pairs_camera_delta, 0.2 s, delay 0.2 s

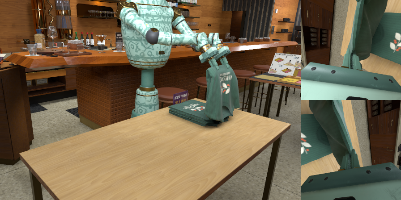R 394 -187 1441, 44 89 -14, 57 -39 -72, 6. L 486 -210 1531, 34 92 -21, -58 38 72, 5. Base. Camera 597, 3 -95 -30

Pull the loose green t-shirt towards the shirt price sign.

R: position x=+22 y=-21 z=-29 rotation rx=-2.3 ry=+0.6 rz=-2.1 grip=-1 | L: position x=+22 y=-20 z=-29 rotation rx=-1.9 ry=+0.7 rz=-2.4 grip=-3 | base forward=+0 left=+0 turn_left=+0.0
